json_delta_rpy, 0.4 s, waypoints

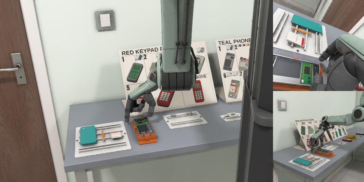R 290 -405 832, -2 13 -99, 99 10 0, 24, tips 23 39 127, 20 112 152, 8 53 89, -13 48 79. Base. Camera 8 562 1350, 27 -89 -37, -96 -26 -6

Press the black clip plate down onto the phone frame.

{"arm": {"position": {"x": 0.0, "y": -0.1, "z": -2.2}, "grip": 0.20, "thumb": {"thumb_x": -0.1, "thumb_y": -0.4, "thumb_z": 1.3}, "index": {"index_x": 0.1, "index_y": -1.8, "index_z": -1.4}, "middle": {"middle_x": 0.0, "middle_y": 0.1, "middle_z": 1.3}, "ring": {"ring_x": 0.0, "ring_y": 0.1, "ring_z": 1.1}}, "base": {"forward": 0.2, "left": 0.0, "turn_left": 0.0}}
